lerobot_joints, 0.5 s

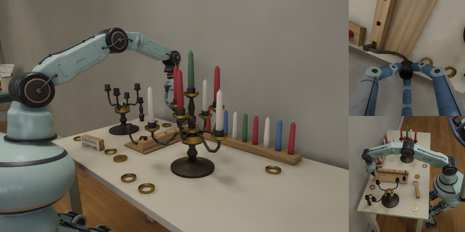R joints 14 50 52 -2 68 -82, 618 -173 847, -2 -8 -100, 35 93 -8, 23, tips 0 -21 146, 17 9 145, -15 9 146. Torso joints 189. Base. Camera -556 -895 1172, 82 51 -26, 52 -85 -3
{"j1.pos": 13.6, "j2.pos": 49.6, "j3.pos": 51.6, "j4.pos": -2.1, "j5.pos": 68.4, "j6.pos": -82.0, "grip.pos": 16, "thumb_x.pos": 0.0, "thumb_y.pos": -21.2, "thumb_z.pos": 146.4, "index_x.pos": 17.4, "index_y.pos": 9.3, "index_z.pos": 145.4, "middle_x.pos": -15.1, "middle_y.pos": 9.3, "middle_z.pos": 145.7, "t1.pos": 188.8, "forward.pos": 0.0, "left.pos": 0.0, "turn_left.pos": 0.0}

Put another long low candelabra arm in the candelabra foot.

{"j1.pos": 13.6, "j2.pos": 49.3, "j3.pos": 51.3, "j4.pos": -2.2, "j5.pos": 69.2, "j6.pos": -82.0, "grip.pos": 6, "thumb_x.pos": 0.0, "thumb_y.pos": -7.2, "thumb_z.pos": 140.1, "index_x.pos": 1.7, "index_y.pos": 1.7, "index_z.pos": 137.3, "middle_x.pos": -0.1, "middle_y.pos": 0.0, "middle_z.pos": 137.3, "t1.pos": 188.8, "forward.pos": -0.2, "left.pos": -0.1, "turn_left.pos": 0.0}
